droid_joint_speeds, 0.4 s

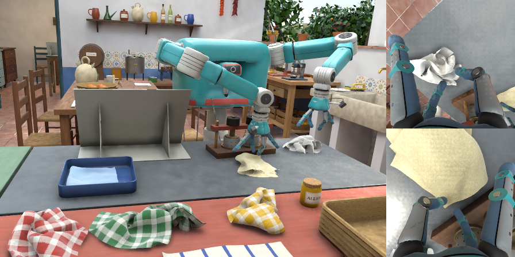R joints 88 18 -96 84 -90 67 81, 416 -1 37, -1 0 -100, -100 -4 1, 22, tips 0 -18 123, 96 0 109, 0 18 124, -96 0 109. L joints 90 72 -101 119 -87 65 68, 386 289 117, -3 0 -100, 99 11 -3, 27, tips 0 20 123, 95 0 110, 0 -20 123, -96 0 109. Torso joints 475. Base. Camera 1489 -644 452, -91 32 -26, 32 95 4

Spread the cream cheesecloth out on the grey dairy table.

[-0.07, -0.06, -0.05, -0.07, -0.06, -0.05, 0.00, 0.83, 0.000, 0.000, 0.000, 0.000, 0.000, 0.000, 0.000, 0.000, 0.000, 0.000, 0.000, 0.000, 0.00, 0.00, 0.00, 0.00, 0.00, 0.00, 0.00, 0.78, 0.000, 0.000, 0.000, 0.000, 0.000, 0.000, 0.000, 0.000, 0.000, 0.000, 0.000, 0.000, 0.000, 0.000, 0.000, 0.000]
